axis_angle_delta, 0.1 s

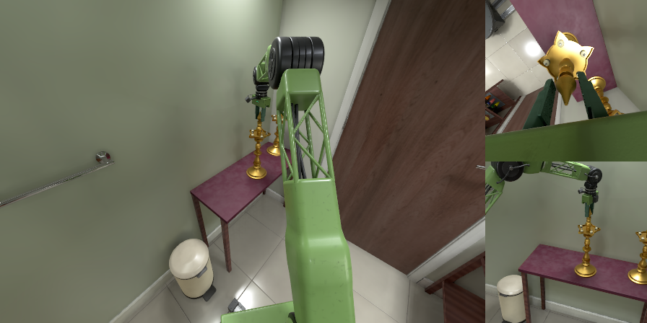R 984 -68 1113, 0 0 -100, 90 43 0, 41. Base. Head -9 35. Camera 27 182 1504, 81 -12 -58, -15 -99 0

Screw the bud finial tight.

position: 0.0 0.0 0.0; rotation: 0.00 0.00 1.00 20.6
head: 0.1 0.0
